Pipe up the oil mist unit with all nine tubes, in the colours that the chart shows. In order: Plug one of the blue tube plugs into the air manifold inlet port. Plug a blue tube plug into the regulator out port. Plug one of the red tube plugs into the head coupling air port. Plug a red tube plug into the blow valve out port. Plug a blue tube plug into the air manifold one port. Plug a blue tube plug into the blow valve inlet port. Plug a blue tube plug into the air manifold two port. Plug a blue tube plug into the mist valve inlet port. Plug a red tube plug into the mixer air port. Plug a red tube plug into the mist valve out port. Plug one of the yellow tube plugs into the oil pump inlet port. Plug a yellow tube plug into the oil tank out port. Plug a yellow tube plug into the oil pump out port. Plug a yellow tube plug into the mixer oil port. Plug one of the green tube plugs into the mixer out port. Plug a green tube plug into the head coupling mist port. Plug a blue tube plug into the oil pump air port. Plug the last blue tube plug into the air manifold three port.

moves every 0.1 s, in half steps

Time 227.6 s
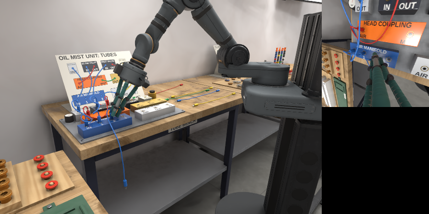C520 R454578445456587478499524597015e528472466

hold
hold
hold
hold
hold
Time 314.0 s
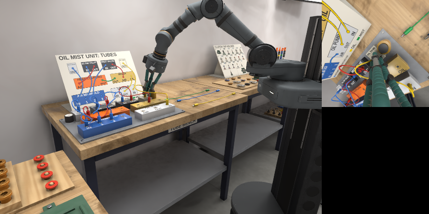C520 R481577520468593517581518555019e554479492

R501496502
hold
R500498497502500499505
R508472494
R520442490498502501500
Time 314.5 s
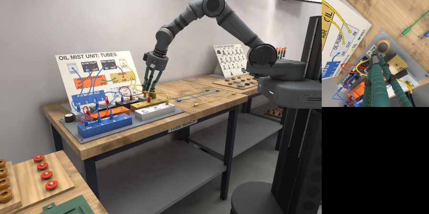C520 R482574520468593518582517555027e555477491

R533422488493508500500
R542416489486514498500
R541428495478520497500
R540446500472524496500
R541462505472526496500
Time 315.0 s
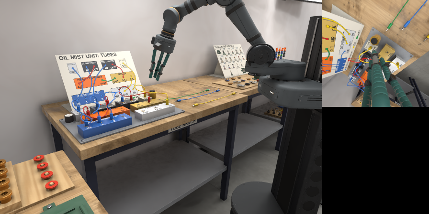C520 R492555518470595509588524540028e567467492

R542472503472526496500
R544480502472526496500
R546488505472526496500
R550494507472528496500
R552500506470528497500
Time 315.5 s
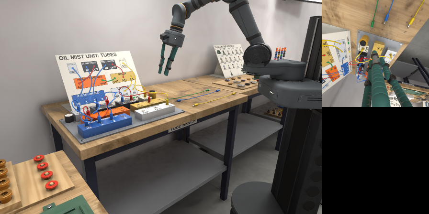C520 R506550519473596490596528507028e574463498

R554502505470526497500
R554506505472526496500
R555508507472526496500
R555508507472526496500
R555508507472526496500
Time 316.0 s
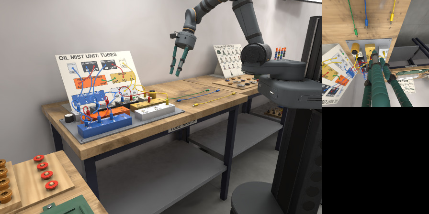C520 R520552521470591472594524476028e582460504

R554508505472526496500
R554508505472524496500
R552510506472524496500
R550514507472526496500
R548516507474526495500
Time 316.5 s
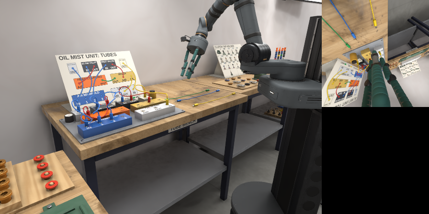C520 R533554522464584459587514452028e588460512

R545520504474526495500
R542524503473526498500
R539528506473524498500
R536532505472524496500
R534536505472526496500
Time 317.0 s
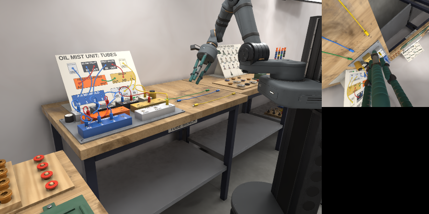C520 R545562523454572448571494430028e592463525

R532540503475526496500
R530542503475526496500
R527546502474526495500
R525548504474526495500
R524546505475526496500
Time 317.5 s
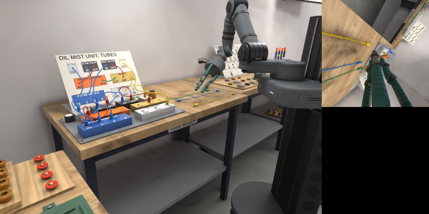C520 R553574524442559444551473418028e597473545

R525546504475524496500
R524542505476522498500
R518536504480520497500
R514526502486516495500
R507514500493508498500
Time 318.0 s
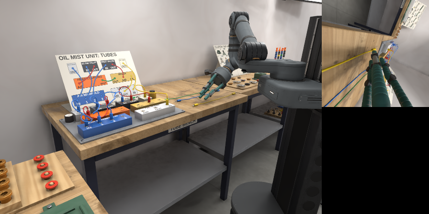C520 R558583525433550445535457417028e606488561

R503506500
hold
hold
R485506484
R469514468
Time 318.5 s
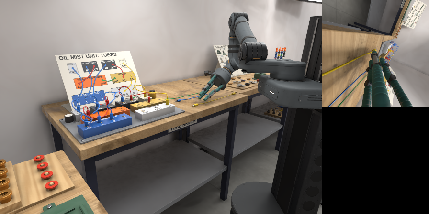C520 R557584524433550445536457417028e606489561

R463518463
R466516468
R477514480
R490512490
R498510497
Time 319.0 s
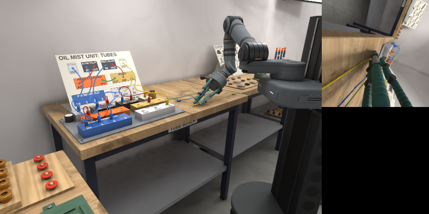C520 R549589517433549445536457417028e599493559

R498508501
hold
hold
R499500498500502497500
R499496498500502497495
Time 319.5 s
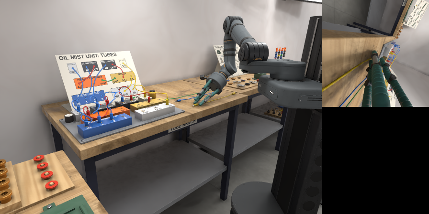C520 R549589517432550446535456417028e598494559

R499500498
R500506500500500500492
R501508502
hold
hold
hold
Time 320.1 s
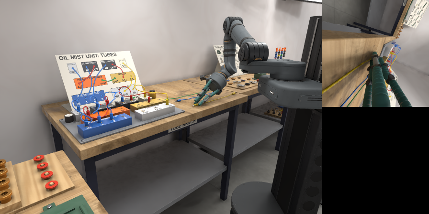C520 R549590517432550446535457417020e598494559

R503504500500500500481
hold
hold
hold
hold
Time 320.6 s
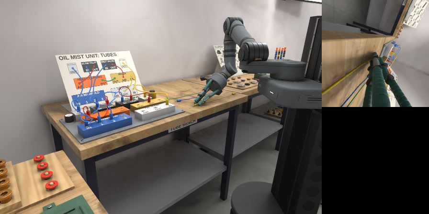C520 R549590517432549446535457417016e599495559

hold
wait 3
R500502500
hold
hold
R499488498
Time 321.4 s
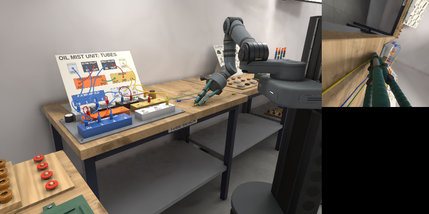C520 R549590517432550446534456417015e599495559

R498470497
R496446495e499444458
R495432496e500436443
R496454495e500460460
R498484497
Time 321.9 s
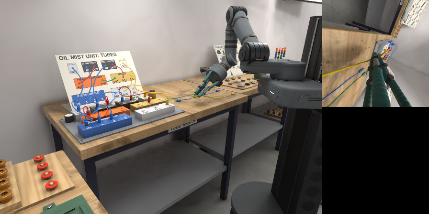C520 R548578516433551446534457416015e598482549

R498498501
hold
hold
hold
hold
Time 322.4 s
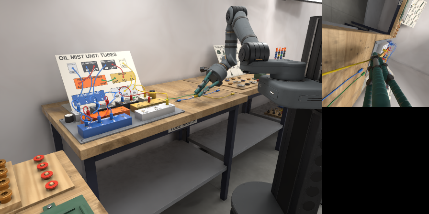C520 R548578516432550446535456417015e598482549

R501460502511500494500e500446433
R500418503520500490500e499400361
R500396497525500486500e501394324
R500392497525502486500e509412331
R499392506523502488500e512434339
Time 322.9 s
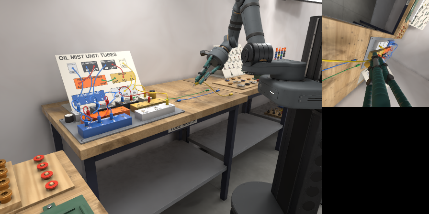C520 R548561516437563455530467411015e599461515

R499390506523500488500
R500390500523498488500
R499390498523500488500
R498390501523500488500
R499392498525498486500
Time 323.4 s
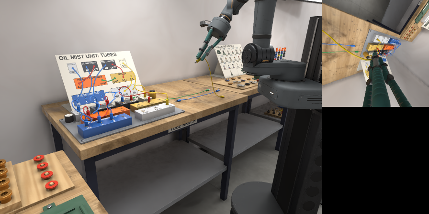C520 R549528517447581475525488404015e605455481

R498398481528498484500e521498434
R497410462530496483500e525498434
R496432438532492483500e535498434
R494456422532490483500e545500437
R494480405531490482500e550500443
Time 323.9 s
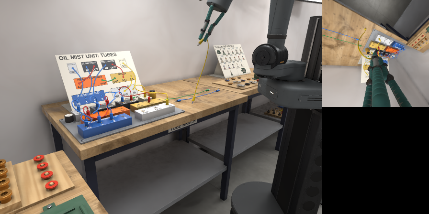C520 R548507505461592498530510405015e613454463

R494496395530488483500
R493506390528486484500
R488512394526486485500
R481524397524486485500
R476536401521486484500
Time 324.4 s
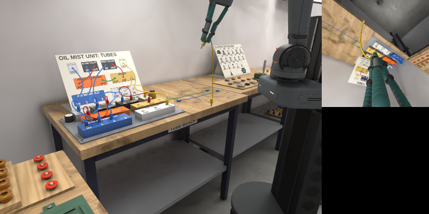C520 R545509477475595519544529415015e620455455

R466550411519486486500
R457562422518486487500
R449574438512486489500
R444580452508488491500
R441584461507488492500
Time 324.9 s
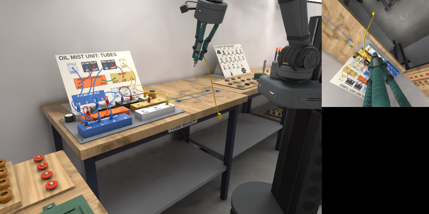C520 R535524459484594531556535425015e603460446

R440584463508488494500
R439584465507490492500
R437584469507490492500
R436584478507488492500
R438578487507486492500
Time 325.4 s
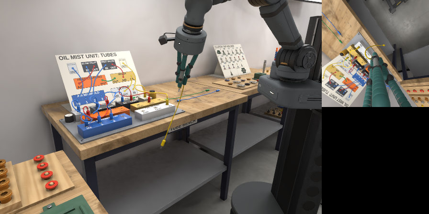C520 R519547449488592538566536434015e581473438

R442566503507484492500
R446556521506484491500
R447544539506484491500
R450532557506484491500
R455518571506484488500
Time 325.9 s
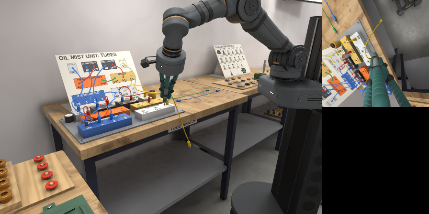C520 R504563452491589544578534447015e565485438

R460506580506486485500
R466498588506492485500
R473498588506498485500
R481520562504500489500
R487540530
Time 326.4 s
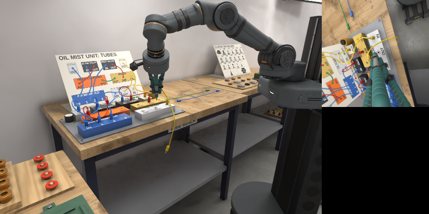C520 R495565475500587549586525455015e552492450

R495532506
R500510500
hold
hold
hold
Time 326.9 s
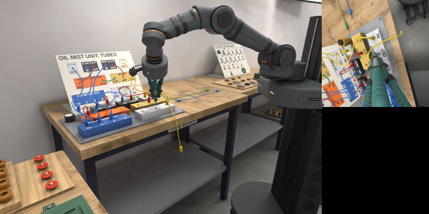C520 R494569476500587549586525455015e551494450

hold
hold
hold
hold
hold
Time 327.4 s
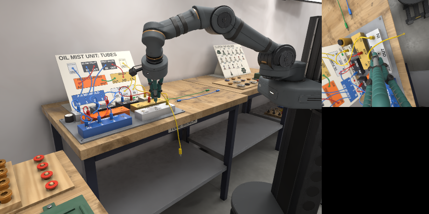C520 R494569476500587549586525456015e551494450

hold
hold
hold
hold
hold
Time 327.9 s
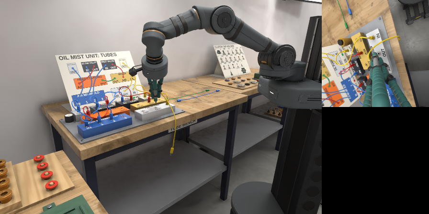C520 R494569476500587549586525455015e551494450

hold
hold
hold
hold
hold
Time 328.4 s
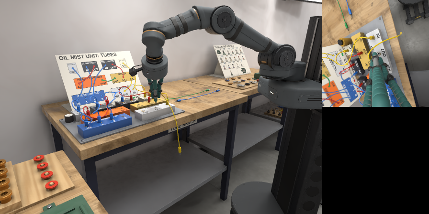C520 R494569476500587549586525456015e551494450

R498508497
R496516495
R498520497
R500516500
R501512502
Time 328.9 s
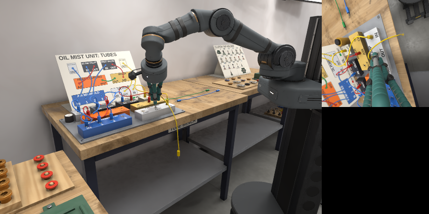C520 R493573475500587549586525455015e550496449

R501510502
R500510500
R500508500
R500506500
hold
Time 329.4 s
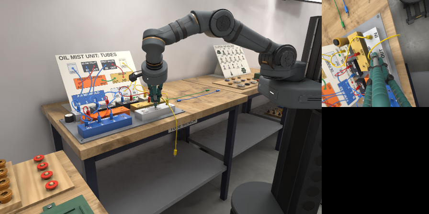C520 R493575476500587550586526456015e550496449

hold
hold
R502510499499496498500
R502516499499492498500e508506494
R503518498500488500500
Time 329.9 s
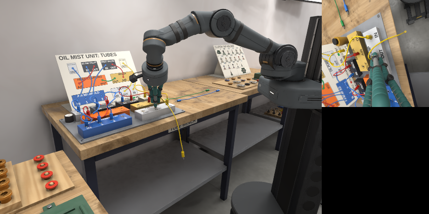C520 R493575476499587550587525457015e551497449

R504518499500484500500
R504520499499480498500
R504522499498478497500
R504522499498476497500
R504518499498478497500
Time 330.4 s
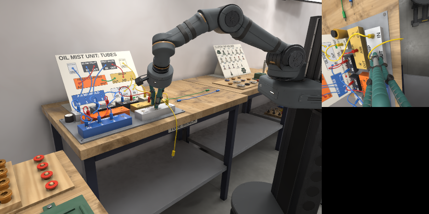C520 R494577476488586550593527476015e557492447

R504518499498482497500
R504518499496488495500
R503518500496492495500
hold
hold
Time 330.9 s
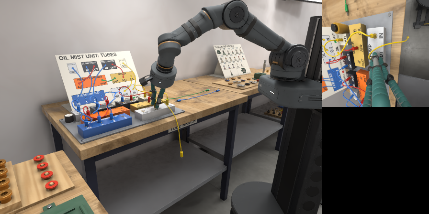C520 R494577476483586548595527485015e560490447

hold
R502506499
R501496502
R501494502
hold
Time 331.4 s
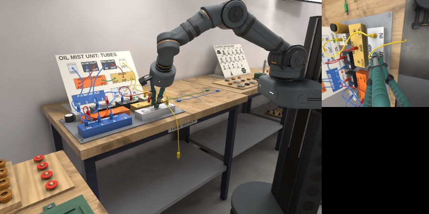C520 R494577476484587547596525485015e560489448

hold
hold
hold
hold
hold
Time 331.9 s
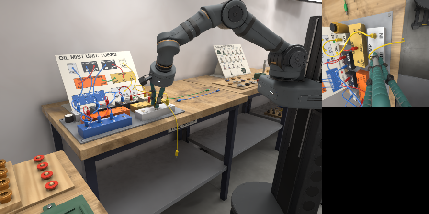C520 R494577476484587546596525485015e560489448

hold
hold
hold
hold
hold
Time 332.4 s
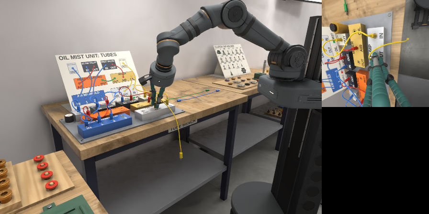C520 R494577476485587546596525485015e560489448

hold
hold
hold
hold
hold
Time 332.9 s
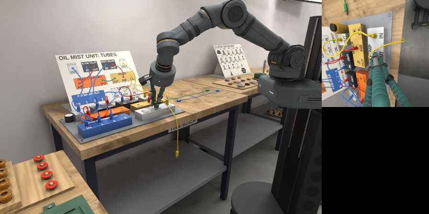C520 R494577476485587546596525485015e560489448

hold
hold
hold
R502496499503500500510
R502496499503500500508
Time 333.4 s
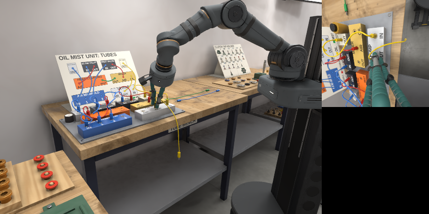C520 R494577476485587546596525485016e560489448

R502498499500500500500
hold
R503496498500502500509
R506472485
R515450466500498500530
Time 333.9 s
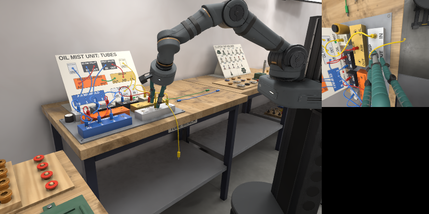C520 R495574475484587547595525484032e561488447

R539452451499492498500
R564472442498486497500
R581502445495482496500
R587532450494480495500
R585554457494478495500
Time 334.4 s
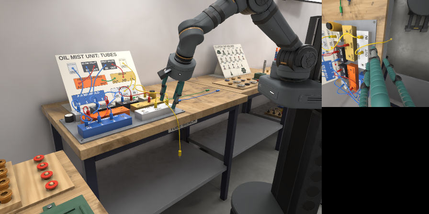C520 R509569462480589542597524495055e577477441

R576566461494476495500
R562580469494476495500
R543594478492476493500
R522602489492476493500
R506598498494478495500
